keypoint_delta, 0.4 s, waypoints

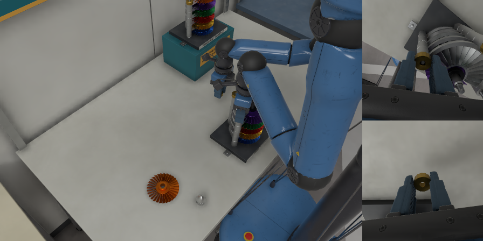R 151 934 887, 0 100 0, 55 0 83, 26. L 192 811 663, 0 100 0, 34 0 94, 26. Base. Camera 1004, -1 78 62, 100 1 0

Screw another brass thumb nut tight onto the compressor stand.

R500500500515500522485500478 L500500499532500488467500513 B500500500
